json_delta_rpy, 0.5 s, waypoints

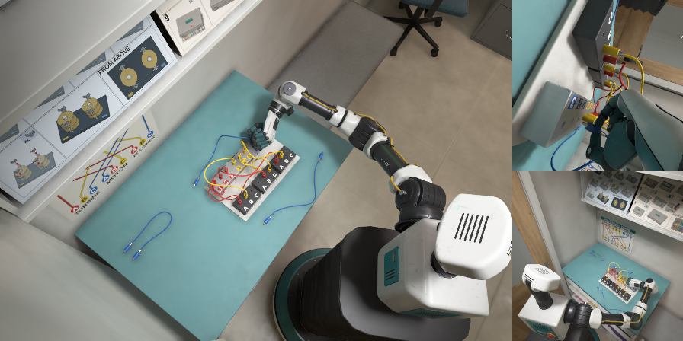R 513 -435 74, 83 35 -44, -42 91 -6, 2, tips 18 32 106, 19 54 108, 6 44 66, -10 42 59, -21 40 54. Base. Camera 448 212 1272, 1 -41 -91, -99 -15 5

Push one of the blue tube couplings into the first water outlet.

{"arm": {"position": {"x": -0.5, "y": 2.5, "z": -8.4}, "grip": 0.00, "thumb": {"thumb_x": -0.7, "thumb_y": 0.9, "thumb_z": -0.9}, "index": {"index_x": 0.4, "index_y": -3.6, "index_z": -1.9}, "middle": {"middle_x": 0.0, "middle_y": 0.6, "middle_z": -0.1}, "ring": {"ring_x": -0.1, "ring_y": 0.0, "ring_z": -0.1}, "little": {"little_x": 0.5, "little_y": 0.0, "little_z": 0.3}}, "base": {"forward": 0.1, "left": 0.0, "turn_left": 0.0}}
